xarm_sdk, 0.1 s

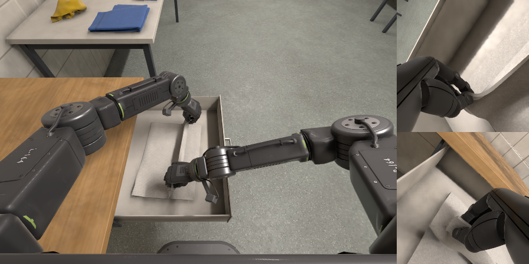R 333 75 741, 2 19 -98, 8 98 19, 0, tips 15 39 102, 16 50 106, 4 44 104, -11 42 103, -23 43 92. L 597 40 740, 20 27 -94, 9 95 29, 0, tips 16 -41 102, 20 -48 106, 3 -43 104, -10 -41 102, -23 -42 91. Base. Head 0 55. Camera 126 0 1334, 57 0 -82, 0 -100 0
right.set_servo_cartesian([332.6, 74.7, 740.8, 168.9, 0.1, 175.1])
right.set_gripper_position(0)
right.move_thumb(15.2, 38.6, 102.1)
right.move_index(15.8, 50.1, 105.9)
right.move_middle(3.9, 44.1, 103.6)
right.move_ring(-11.0, 42.5, 102.7)
right.move_little(-22.8, 43.2, 91.8)
left.set_servo_cartesian([596.5, 40.3, 739.7, 162.8, 9.6, 171.9])
left.set_gripper_position(0)
left.move_thumb(15.9, -40.9, 102.1)
left.move_index(20.2, -47.5, 105.9)
left.move_middle(2.7, -43.0, 103.5)
left.move_ring(-10.1, -40.6, 102.1)
left.move_little(-23.0, -41.9, 91.4)
base.move(0.0, 0.0, 0.0)
head.move(0.1, 55.1)

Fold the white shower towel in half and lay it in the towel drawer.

right.set_servo_cartesian([330.6, 69.6, 736.3, 168.8, 0.0, 175.1])
right.move_thumb(16.9, 61.9, 88.3)
right.move_index(16.7, 29.1, 96.9)
right.move_middle(4.2, 39.2, 101.4)
right.move_ring(-10.9, 42.0, 102.4)
left.set_servo_cartesian([596.8, 34.4, 734.9, 161.8, 9.4, 171.7])
left.move_thumb(17.3, -64.6, 87.4)
left.move_index(15.9, -28.3, 96.7)
left.move_middle(3.6, -38.3, 101.2)
left.move_ring(-10.2, -40.5, 102.1)
head.move(0.1, 55.0)
